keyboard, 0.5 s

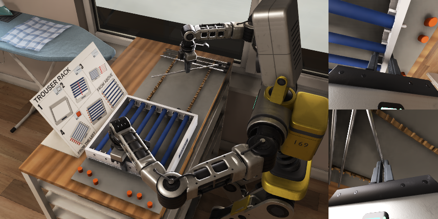R 100 1004 1309, 0 100 0, 30 0 -96, 7. L -159 1015 741, 0 100 0, -40 0 -92, 24. Base. Camera 1063, -1 70 71, 100 2 0

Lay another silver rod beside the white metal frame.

R> a14 s47 q29 x7 L> x23
